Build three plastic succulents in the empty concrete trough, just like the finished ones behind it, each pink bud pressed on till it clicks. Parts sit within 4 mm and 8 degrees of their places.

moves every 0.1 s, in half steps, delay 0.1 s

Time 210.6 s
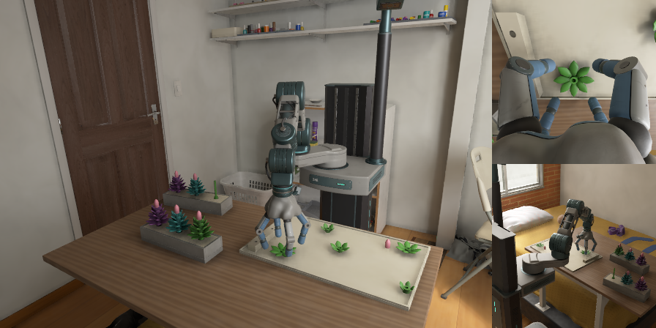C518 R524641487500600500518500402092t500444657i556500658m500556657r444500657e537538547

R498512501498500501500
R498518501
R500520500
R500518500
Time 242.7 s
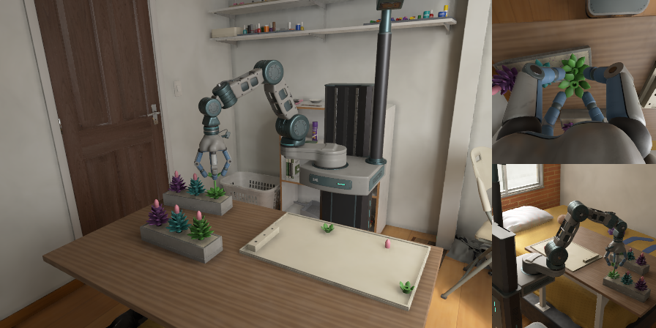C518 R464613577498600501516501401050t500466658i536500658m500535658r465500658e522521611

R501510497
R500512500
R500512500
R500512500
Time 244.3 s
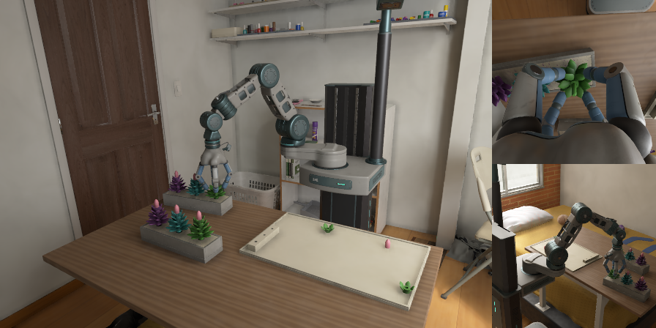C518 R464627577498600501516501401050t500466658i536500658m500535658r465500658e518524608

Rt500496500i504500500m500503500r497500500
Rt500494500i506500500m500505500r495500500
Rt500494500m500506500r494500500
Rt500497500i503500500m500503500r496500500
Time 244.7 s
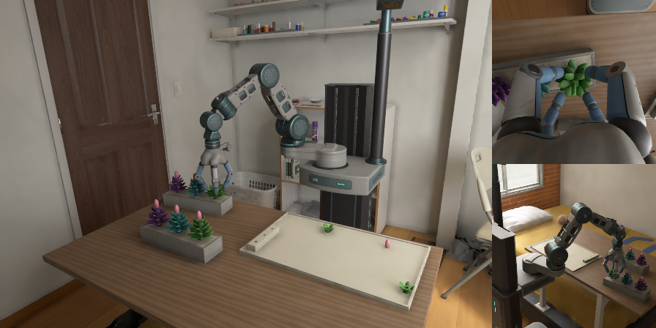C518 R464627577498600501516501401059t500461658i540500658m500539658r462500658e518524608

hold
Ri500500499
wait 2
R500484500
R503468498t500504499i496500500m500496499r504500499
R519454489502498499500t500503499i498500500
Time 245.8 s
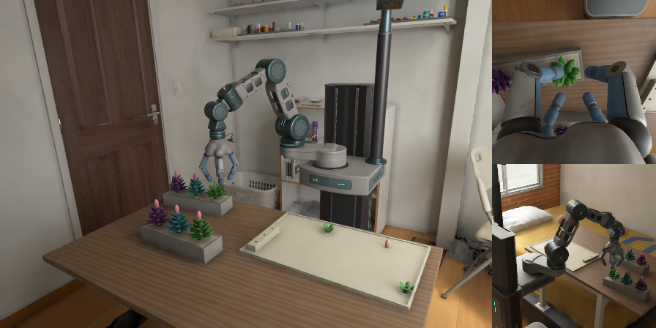C518 R472616573498600502519502402056t500462658i539500658m500538657r462500657e525519609

R593510445501488497500t500499500m500500501
R593516445501488497500t500501500m500499500r501500500
R591518446501488497500
R591518446500488496500m500500499
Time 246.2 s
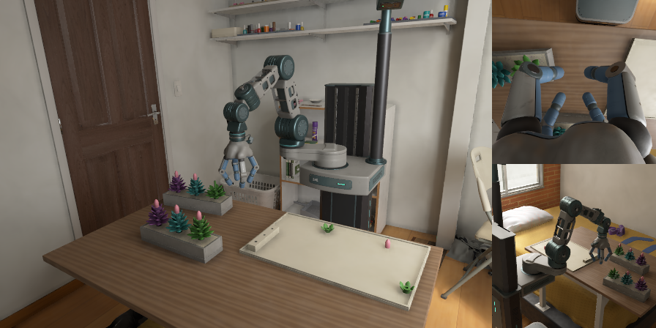C518 R492617561499600502528502404056t500462657i538500658m500538658r463500657e533516607

R592518448500488496500
R592518448501488497500e514502476
R591520446501488497500
R592520448500488496500
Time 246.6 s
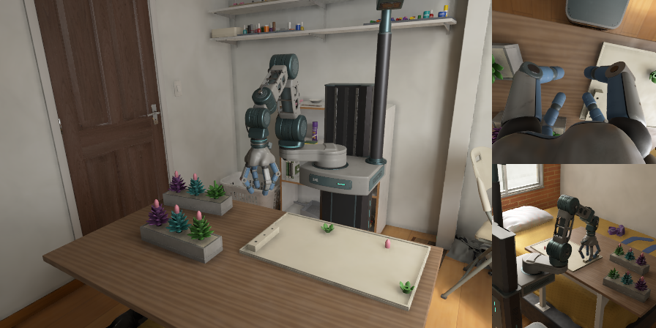C518 R512621549501600503536502407055t500463657i538500658m500537657r463500657e538516602

R593520445500488496500
R593518445499488498500
R592518448499488498500
R591518446498488497500
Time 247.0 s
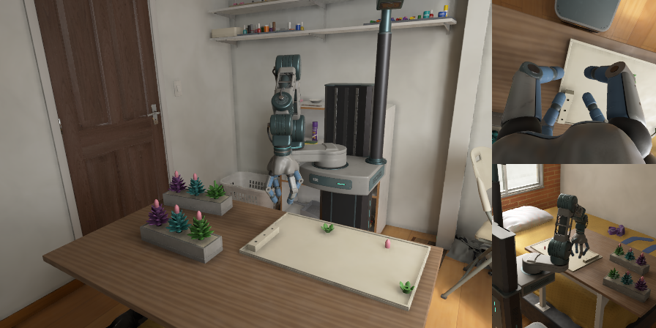C518 R532626538502600503544502410055t500463657i538500658m500538657r463500657e541517592

R591520446500488496500
R589522447501490497500
R586526449499490498500
R572532457499490498500
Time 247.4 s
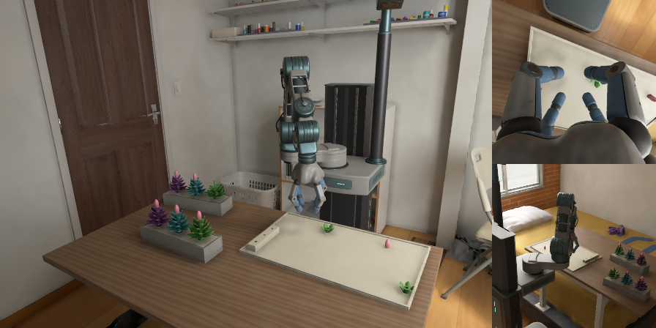C518 R552630526504600504551501414055t500463657i538500658m500538657r463500657e547519579

R556538468499492498500e523522452
R535536480499496498500e515522466
R516530491499498498500
R505516497
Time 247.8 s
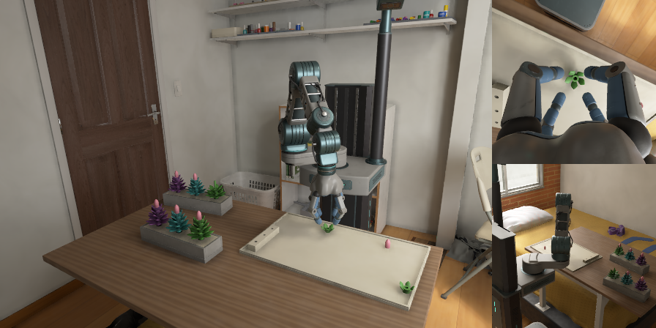C518 R565638519504600504556501417055t500463657i538500658m500538657r463500657e552523568

hold
hold
R498500501
hold
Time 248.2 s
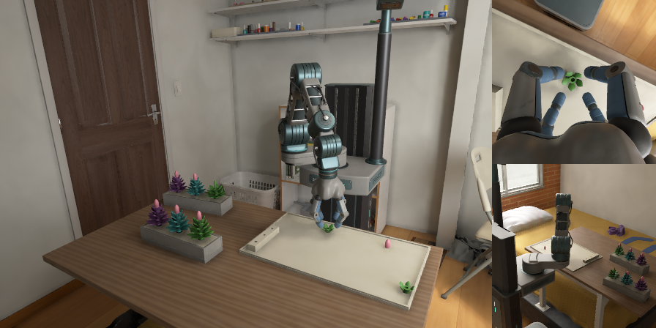C518 R565640519505600504557500418055t500463657i538500658m500538657r463500657e552524567

hold
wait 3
R500506500
R503514501
R501518502
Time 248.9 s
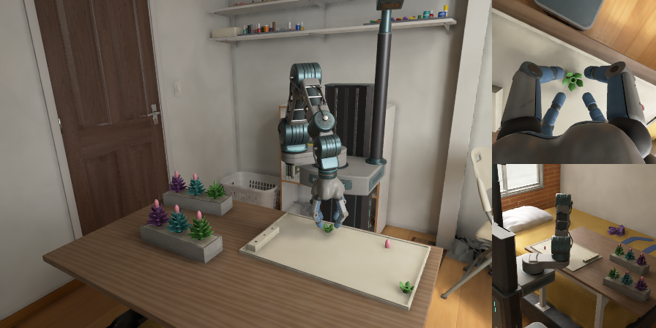C518 R565640519505600503557500418055t500463657i538500658m500538657r463500657e552524567

R500520500
R500518500
R500512500
hold
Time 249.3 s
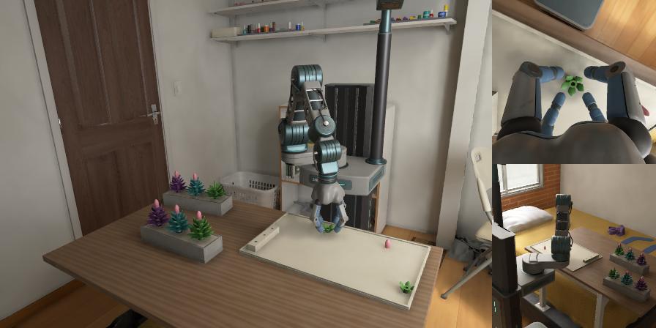C518 R565644519505600504557500418055t500463657i538500658m500538657r463500657e553526564

hold
R500500500t500505500i495500500m500496500r505500500
hold
Rt500505500i495500500
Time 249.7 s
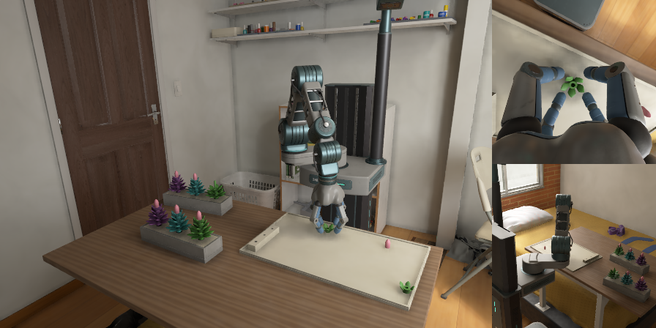C518 R565645519505600503557500418052t500465657i536500658m500536657r465500657e553526564

Rt500505500i495500500m500496500r504500500
Rt500505500i495500500m500496500r504500500
Rt500505500i495500500m500496500r504500500
Rt500501500i495500500m500501500r504500500
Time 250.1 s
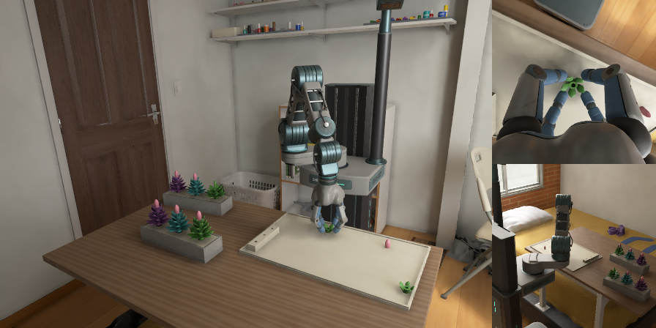C518 R565645519505600503557500418042t500471658i530500658m500532657r470500657e553526564

Rt500499500i499500500r505500500
Rt500502499i497500498m500497499r502500499
Rt500503499i497500498r501500499
Rr501500499
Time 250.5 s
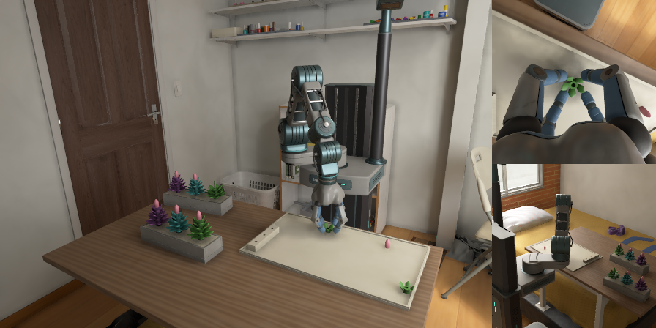C518 R565645519505600503557500418043t500471658i530500658m500533657r471500658e553526564

Ri497500499r502500499
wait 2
R500486500
R497468502
R483452510500502500500
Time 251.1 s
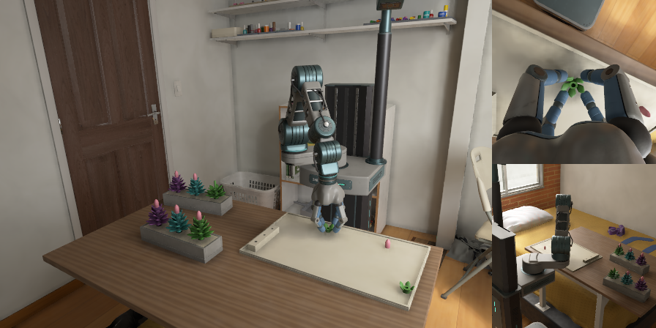C518 R565644519505600503557500418042t500471658i529500657m500532657r471500657e553526564

R465444520500504500500
R442450535500506500500
R423460546500508500500
R412470552500508500500
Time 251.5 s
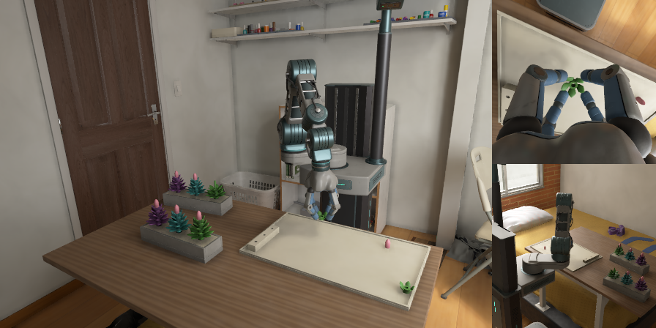C518 R558633523505600503554500416042t500471658i529500657m500532657r471500657e549520575

R411476553500508500500
R411478553501510502500
R411478553501510502500
R409478554501508502500
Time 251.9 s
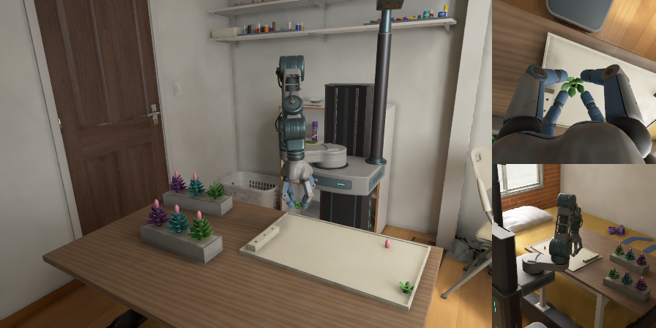C518 R539627534505600502549499413042t500471658i529500657m500532657r471500657e542517589

R409478554501510502500
R410478551501510502500
R410478551500510500500
R411478553500510500500
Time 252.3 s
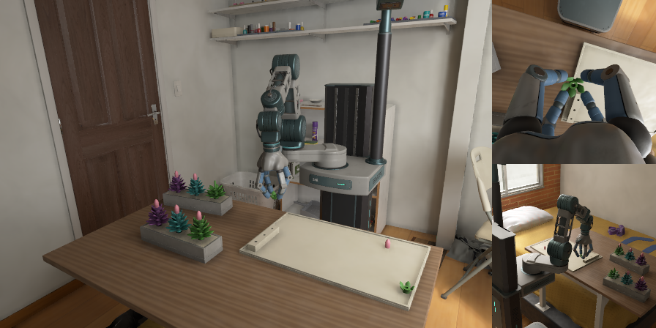C518 R519622546504600502542500409042t500471658i529500657m500532657r471500657e538516599

R409478554501508502500
R411480553501508502500
R411480553501510502500e475508525
R410478551499510503500
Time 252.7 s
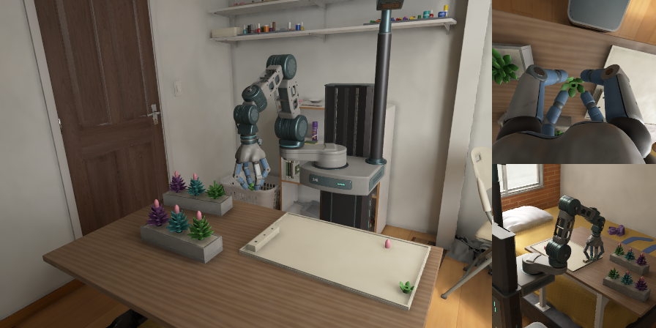C518 R499618557505600501536500407042t500471658i529500657m500532657r471500657e534516606

R411478553499510503500
R411478550501508502500
R413480549501508502500
R423486546500508500500
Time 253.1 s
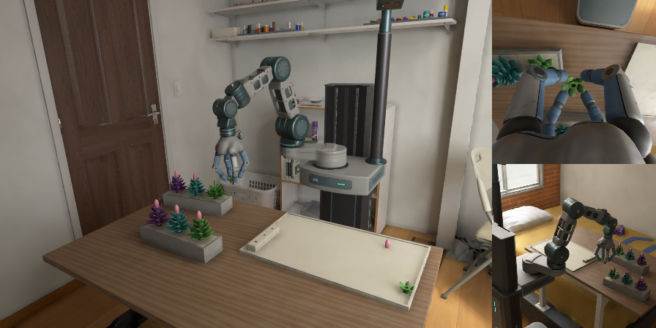C518 R480613568504600501530500405042t500471658i529500657m500532657r471500657e528518610

R435494539500508500500
R455506526
R476514514501502502500
R490510506
